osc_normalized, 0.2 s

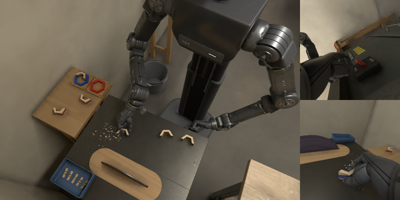R 477 -140 931, 35 37 -86, 79 -61 5, 9, tips 13 24 105, 13 55 106, 5 36 62, -8 34 55, -18 33 50. L 272 121 820, 96 -14 -26, 14 99 0, 0, tips 28 -65 79, 24 -92 102, 4 -33 53, -8 -31 49, -19 -31 46. Base. Camera 691 181 1878, -39 -30 -87, -58 81 -2

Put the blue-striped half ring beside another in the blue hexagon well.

[-0.002, -0.001, 0.109, -0.008, 0.014, 0.042, 0.78, 0.000, 0.000, 0.000, 0.000, 0.000, 0.000, 0.000, 0.000, 0.000, 0.000, 0.000, 0.000, 0.000, 0.000, 0.000, 0.000, 0.000, 0.000, 0.000, 0.000, 0.000, 1.00, 0.000, 0.000, 0.000, 0.000, 0.000, 0.000, 0.000, 0.000, 0.000, 0.000, 0.000, 0.000, 0.000, 0.000, 0.000, 0.000, 0.000, 0.000]
